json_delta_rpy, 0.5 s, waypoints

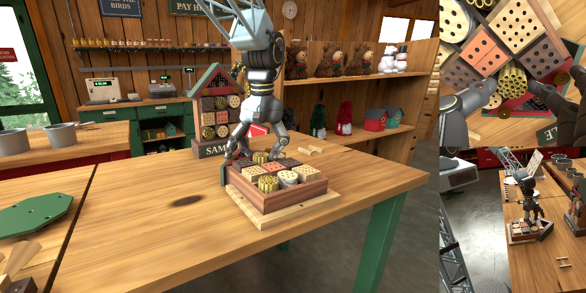R 504 -146 101, 4 -10 -99, 97 24 2, 45, tips 0 -36 176, 30 94 176, 0 32 178, -30 95 176. Base. Camera 272 388 325, 55 -77 -33, -82 -57 -5

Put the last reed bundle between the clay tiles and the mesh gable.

{"arm": {"position": {"x": -0.9, "y": 0.6, "z": 22.7}, "grip": 0.40, "thumb": {"thumb_x": 0.0, "thumb_y": -9.6, "thumb_z": 0.1}, "index": {"index_x": 0.0, "index_y": 14.3, "index_z": -7.2}, "middle": {"middle_x": 0.0, "middle_y": 9.8, "middle_z": -0.3}, "ring": {"ring_x": 0.0, "ring_y": 16.2, "ring_z": -9.1}}}
